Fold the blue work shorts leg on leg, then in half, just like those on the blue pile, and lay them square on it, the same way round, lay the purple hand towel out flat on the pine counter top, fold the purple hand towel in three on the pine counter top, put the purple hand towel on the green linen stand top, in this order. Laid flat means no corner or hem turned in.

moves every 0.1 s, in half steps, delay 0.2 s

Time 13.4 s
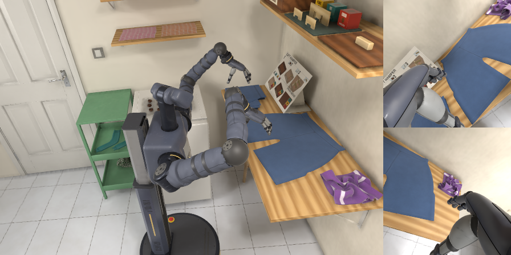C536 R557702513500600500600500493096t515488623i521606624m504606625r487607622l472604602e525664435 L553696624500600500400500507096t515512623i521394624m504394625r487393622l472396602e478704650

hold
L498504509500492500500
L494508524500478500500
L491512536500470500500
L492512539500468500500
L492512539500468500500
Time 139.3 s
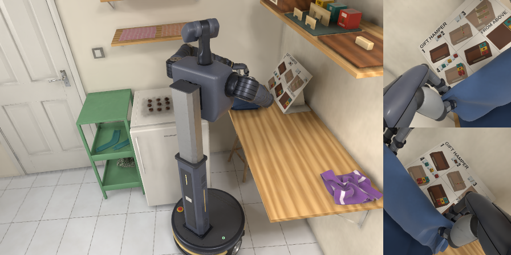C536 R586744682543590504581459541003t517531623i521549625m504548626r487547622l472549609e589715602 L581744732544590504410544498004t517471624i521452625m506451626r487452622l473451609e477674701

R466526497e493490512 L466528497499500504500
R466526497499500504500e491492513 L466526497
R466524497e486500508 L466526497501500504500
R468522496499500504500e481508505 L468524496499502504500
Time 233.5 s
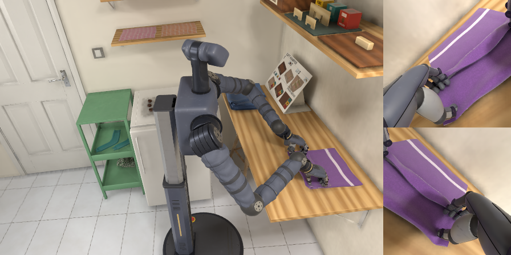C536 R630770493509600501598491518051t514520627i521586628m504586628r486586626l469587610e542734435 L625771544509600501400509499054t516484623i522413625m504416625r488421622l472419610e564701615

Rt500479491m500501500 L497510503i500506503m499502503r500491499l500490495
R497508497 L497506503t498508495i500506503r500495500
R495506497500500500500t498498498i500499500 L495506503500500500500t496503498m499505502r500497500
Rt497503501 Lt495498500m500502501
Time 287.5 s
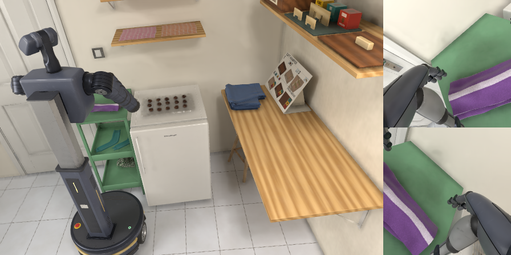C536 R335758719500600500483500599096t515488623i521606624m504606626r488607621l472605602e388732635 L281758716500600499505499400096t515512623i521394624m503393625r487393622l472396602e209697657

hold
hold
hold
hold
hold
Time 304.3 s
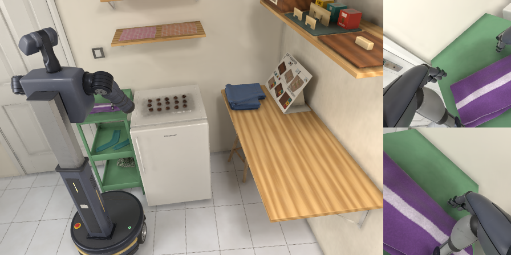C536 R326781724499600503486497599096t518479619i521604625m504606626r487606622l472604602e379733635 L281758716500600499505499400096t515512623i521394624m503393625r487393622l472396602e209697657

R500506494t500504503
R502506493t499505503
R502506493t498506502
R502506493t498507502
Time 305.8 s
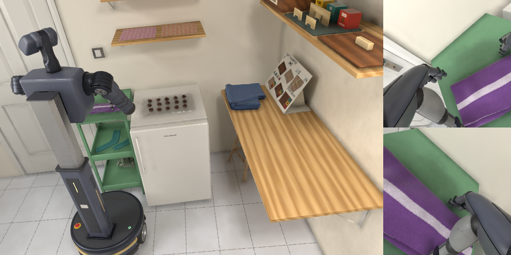C536 R326781721499600502486498599096t515489623i521604625m504606626r487607622l472604602e380734633 L281758716500600499505499400096t515512623i521394624m503393625r487393622l472396602e209697657

Rt499506501
Rt499505500
Rt499503500
hold
hold
Rt499503501
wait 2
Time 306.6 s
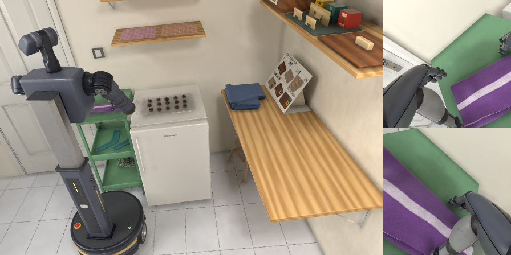C536 R326781721499600502486498599096t515489622i521604625m504606626r487607622l472604602e380734633 L281758716500600499505499400096t515512623i521394624m503393625r487393622l472396602e209697657

R502508501
hold
Rt500503500
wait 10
Rt500502501
hold
Rt501503501
R500496500
R502486499
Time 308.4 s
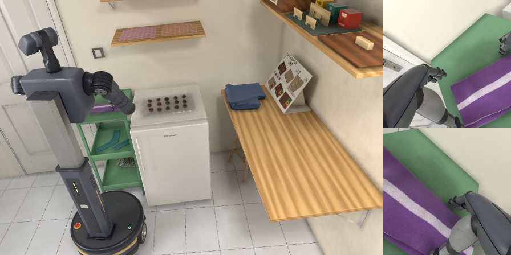C536 R326781722499600502486498599096t515489622i521604625m504606626r487607622l472604602e380734633 L281758716500600499505499400096t515512623i521394624m503393625r487393622l472396602e209697657

R504476501
R508468498
R508470498t500499501
R505484497t499497500
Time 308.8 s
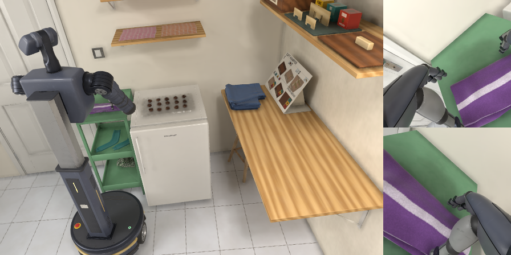C536 R326779721499600503486497599096t516491623i521604625m504606626r487607622l472604602e381734633 L281758716500600499505499400096t515512623i521394624m503393625r487393622l472396602e209697657

Rt499497500
hold
Rt500499500
R502496499t500510501i500494500m500495499r500494500l500496502
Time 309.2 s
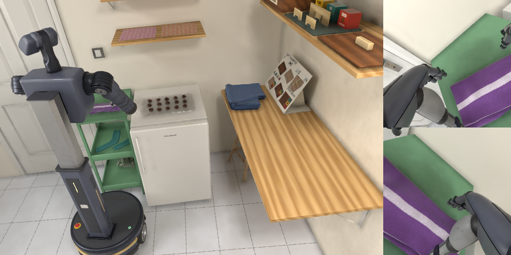C536 R327775721499600503486497599096t515489623i521604625m504606626r487607622l472604602e382734633 L281758716500600499505499400096t515512623i521394624m503393625r487393622l472396602e209697657

R511486495499502498500t500511501i500488500m500489499r500488500l500492504
R521478492498502499500t500514501i500488500m500488500r500489500
R524486489498502501500i500495500m500487501r500489500l500495503
R524494489500502500500i500495500m500494500r500495500l500493503
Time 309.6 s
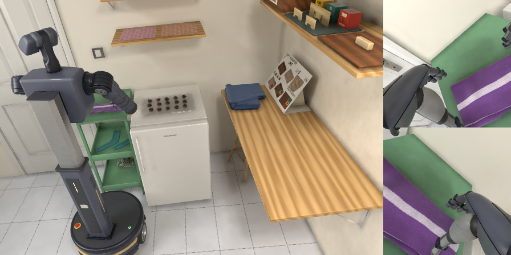C536 R329773720500600503487497599084t515496624i521594625m504598625r487598622l472598605e383734633 L281758716500600499505499400096t515512623i521394624m503393625r487393622l472396602e209697657

R525500491m500495500r500495500
R521498492t500501498r500497500
R517500493t500501500i500496500m500497500
R515500494500502500500t500498500i500499500m500499500
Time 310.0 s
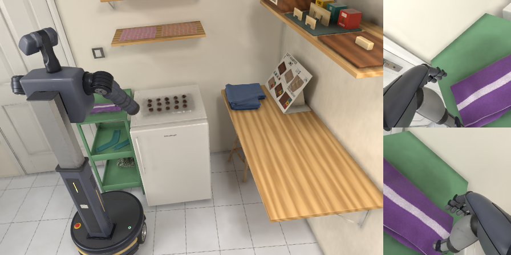C536 R334771718500600503488497599069t515504625i521588625m504588625r487590622l473590609e387734631 L281758716500600499505499400096t515512623i521394624m503393625r487393622l472396602e209697657

R511500495t500501500i500501500
R508500498m500501500
Ri500501500
hold
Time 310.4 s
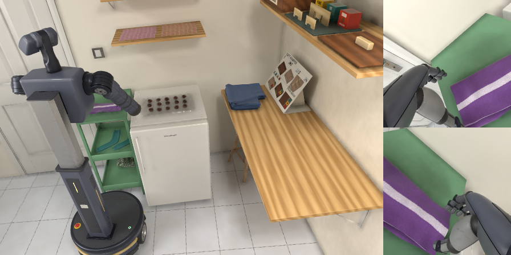C536 R337771717500600503489497599067t515505625i521587625m504587625r487588622l473589609e390734629 L281758716500600499505499400096t515512623i521394624m503393625r487393622l472396602e209697657

hold
R496512499
R494526500
R494532500
R494528500
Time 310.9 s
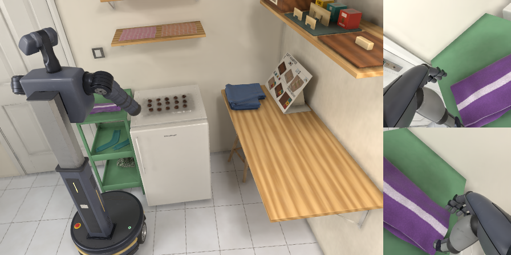C536 R337772717500600503489497599066t515506625i521587625m504587625r487588622l473589609e390735629 L281758716500600499505499400096t515512623i521394624m503393625r487393622l472396602e209697657

R496524499
R498520499
R499512498
hold
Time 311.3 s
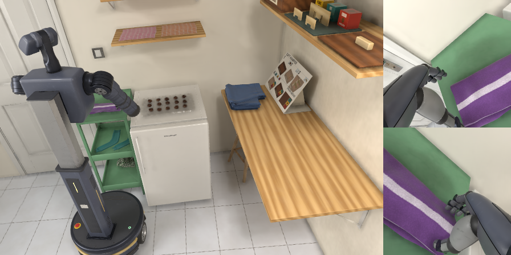C536 R336778717500600502489498599066t515506625i521587625m504587625r487588622l473589609e388736628 L281758716500600499505499400096t515512623i521394624m503393625r487393622l472396602e209697657

hold
R502504499
R502508499
R500508500
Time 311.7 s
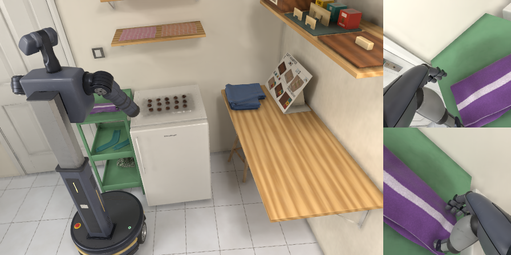C536 R336780717500600503489497599066t515507625i521588625m504588625r487588622l473589609e388736628 L281758716500600499505499400096t515512623i521394624m503393625r487393622l472396602e209697657

Rt500499499
R502506499
R502508499i500499501
hold
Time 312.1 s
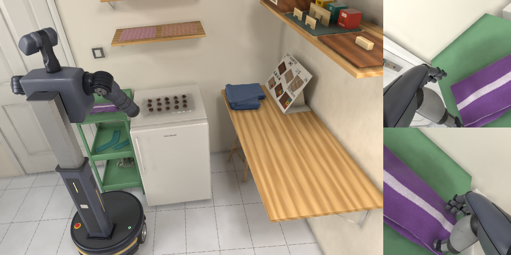C536 R336780717500600503489497599066t515507624i521588625m504588625r487588622l473589609e387736628 L281758716500600499505499400096t515512623i521394624m503393625r487393622l472396602e209697657

Rm499500500
Rt501499501
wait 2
Ri500500499
Rm500499501
Rt501489500i500510499m500510501r500509500l500508497
R501508502t501484499i501514499m500515500r500512500l500511496
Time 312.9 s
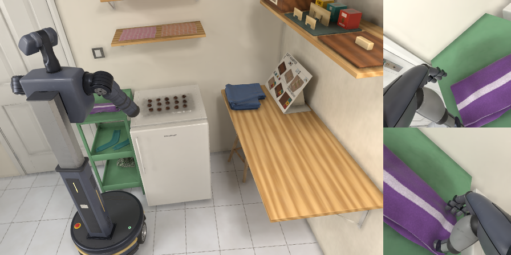C536 R336780717500600503489497599066t515506624i521587626m504588625r487588622l473589609e388736628 L281758716500600499505499400096t515512623i521394624m503393625r487393622l472396602e209697657

Rt501483498i501515499m500515499l500508497
R501508502t501487498i500509499m500511499l499504498
R501506504t500492498i500500501m501506499
Rt500501500i499495501m501500500r500498500l500499500
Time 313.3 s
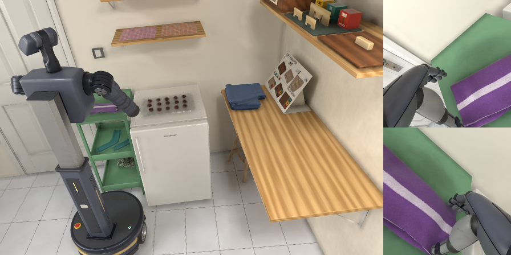C536 R336781718500600503489497599092t516494624i522601624m504601625r487599622l473597606e387736628 L281758716500600499505499400096t515512623i521394624m503393625r487393622l472396602e209697657

R501504504t499511503i500492502m500496501r500496500l500498501
R499504504t499520504i500491502m500493501
R499504504t500524504i500491502m500493501
R501508504m500496500
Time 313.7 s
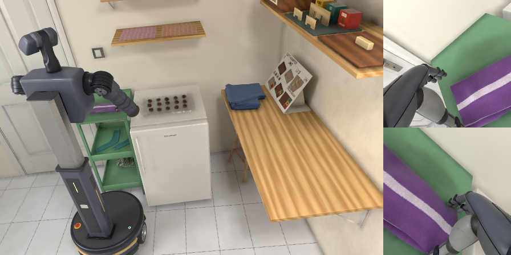C536 R336781718500600502489498599096t516489623i521599626m504604625r487598622l472598606e387736628 L281758716500600499505499400096t515512623i521394624m503393625r487393622l472396602e209697657

R501510504t501512501
R501510504t501506500i500500499r500499500l500499501
Rt501502500i500502499m500501500
R501508502t500499499i500503499r500498500l500498501
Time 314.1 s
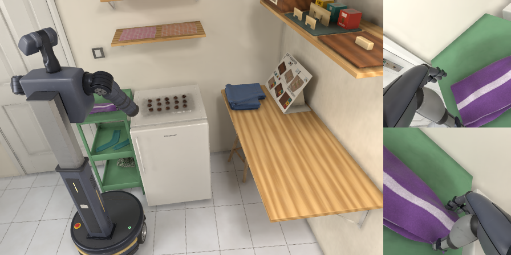C536 R335781719500600502489498599074t515505626i521591627m504597626r487596622l472597606e386735629 L281758716500600499505499400096t515512623i521394624m503393625r487393622l472396602e209697657

Rt500498499i500503499r500498500
Rt500498499
Rr500498500l500499500
Rm500499500r500498500l500498501
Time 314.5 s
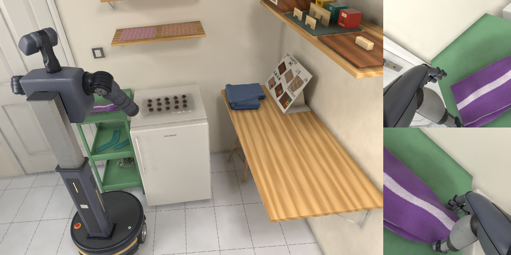C536 R335781719500600502489498599078t515503625i521593626m504598626r487594622l472595607e386735629 L281758716500600499505499400096t515512623i521394624m503393625r487393622l472396602e209697657

Rt501499500r500498500
R500494500r500498500
R502482499
R502468499t500498500
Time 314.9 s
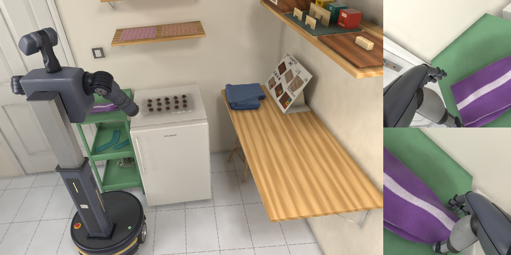C536 R335781719500600502489498599079t514502625i521594626m504597626r487592622l472593608e386735629 L281758716500600499505499400096t515512623i521394624m503393625r487393622l472396602e209697657

R500458500
R498456494498500499500t500494500i500505500m500502500r500509500l500507497
R501460487491500498500
R501468479487500499500
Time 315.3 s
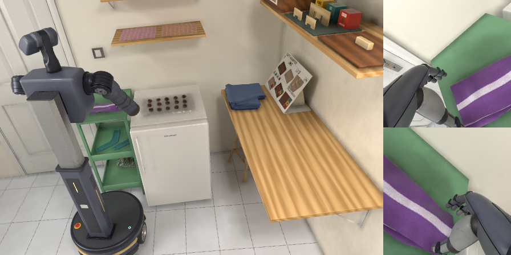C536 R335774719500600502489498599081t515500625i521595626m504597626r487591622l472593608e387735630 L281758716500600499505499400096t515512623i521394624m503393625r487393622l472396602e209697657

R501478473483502498500
R502486470481502497500
R502492468479500499500
R501496471481500499500
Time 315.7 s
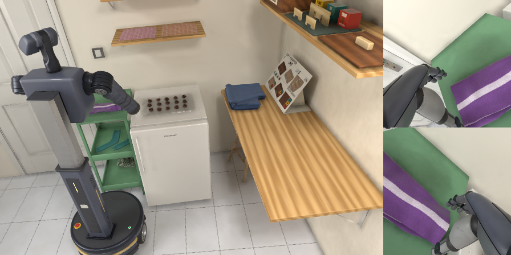C536 R336768714501600492490508599089t515495625i521599626m504599626r487600622l472599605e388734632 L281758716500600499505499400096t515512623i521394624m503393625r487393622l472396602e209697657

R502494477483502498500
R500494484489502499500
R500498492496500499500
hold
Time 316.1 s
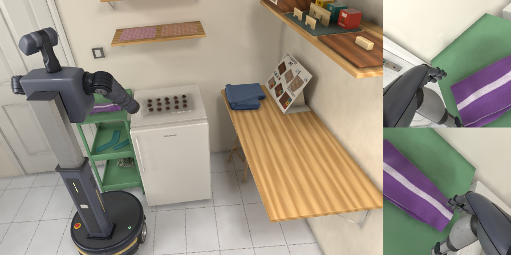C536 R336767708502598479491521597089t515495625i521599626m504599626r487600622l472599605e387733633 L281758716500600499505499400096t515512623i521394624m503393625r487393622l472396602e209697657

R500500500
hold
R499502498
R499506496
R499510496
R499510496
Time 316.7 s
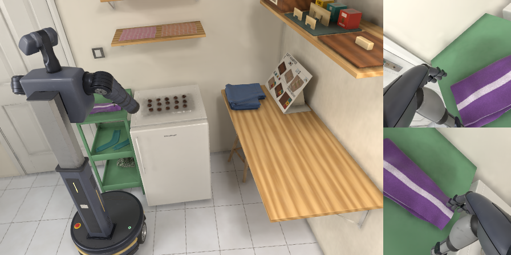C536 R336767707502598478490522597089t515495625i521599626m504599626r487600622l472599605e387733633 L281758716500600499505499400096t515512623i521394624m503393625r487393622l472396602e209697657

R499510496
R499512498
R499512498
R499512498
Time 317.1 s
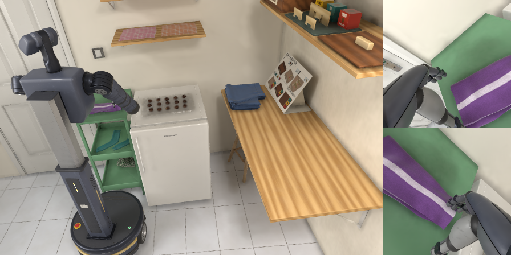C536 R336769706502598478490522597089t515495625i521599626m504599626r487600622l472599605e387734632 L281758716500600499505499400096t515512623i521394624m503393625r487393622l472396602e209697657

R500512500
R500512500
R500510500
R500512500
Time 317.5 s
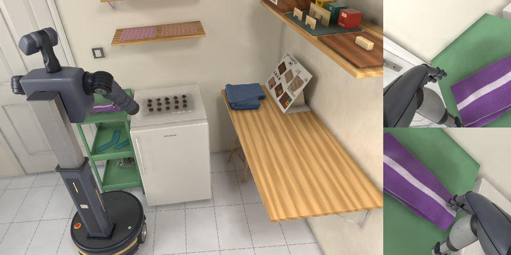C536 R336772706502598478491522597089t515495625i521599626m504599626r487600622l472599605e387734631 L281758716500600499505499400096t515512623i521394624m503393625r487393622l472396602e209697657

R500512500
R499512498
R500510500
R500510500
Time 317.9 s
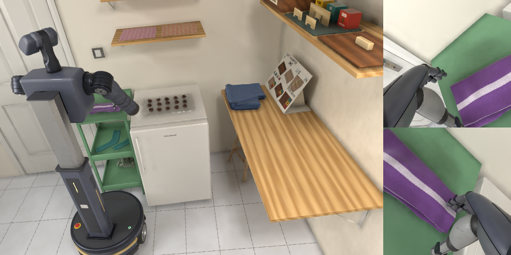C536 R336774706502598478491522597089t515495625i521599626m504599626r487600622l472599605e387735631 L281758716500600499505499400096t515512623i521394624m503393625r487393622l472396602e209697657

R500508500
R500506500
hold
hold
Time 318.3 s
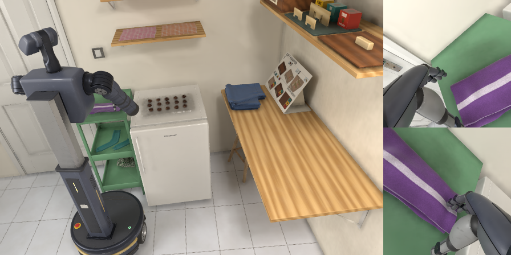C536 R336776706502598479491521597089t515495625i521599626m504599626r487600622l472599605e386735630 L281758716500600499505499400096t515512623i521394624m503393625r487393622l472396602e209697657

hold
R499504498m500501499
R499506498i500500499
hold
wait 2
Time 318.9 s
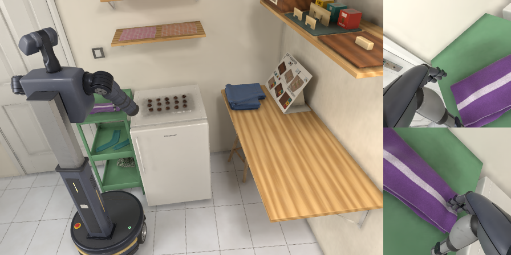C536 R336776706502598479491521597090t515495625i521599625m504599625r487600622l472599605e386735630 L281758716500600499505499400096t515512623i521394624m503393625r487393622l472396602e209697657

Rm500500501
R502504499i500500501
hold
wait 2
R502478501
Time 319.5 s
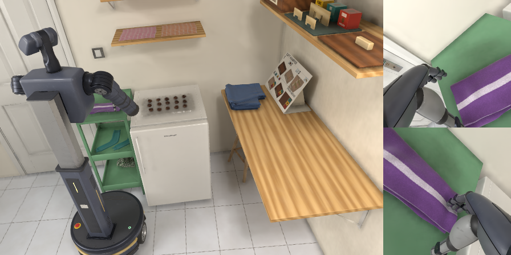C536 R336777706502598479490521597090t515495625i521599625m504599625r487600622l472599605e386735630 L281758716500600499505499400096t515512623i521394624m503393625r487393622l472396602e209697657

R505458503
R510450508501494504500
R513454509506488507500
R517458510511482510500
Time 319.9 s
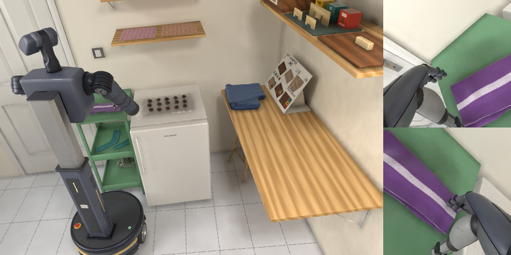C536 R336772706502598479491521597090t515495625i521600626m504599625r487600622l472599605e387734631 L281758716500600499505499400096t515512623i521394624m503393625r487393622l472396602e209697657

R520464511514476513500
R522470513517474516500
R522474513517472516500
R524478512517472516500
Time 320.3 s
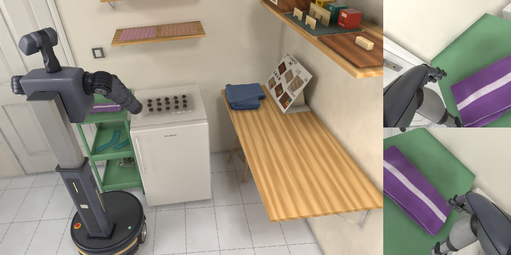C536 R339763709498599486477513596090t515495625i521600626m504599625r487600622l472599605e393732630 L281758716500600499505499400096t515512623i521394624m503393625r487393622l472396602e209697657

R524480512517472516500
R524484512517474516500
R522488513515474517500
R524490512515474517500
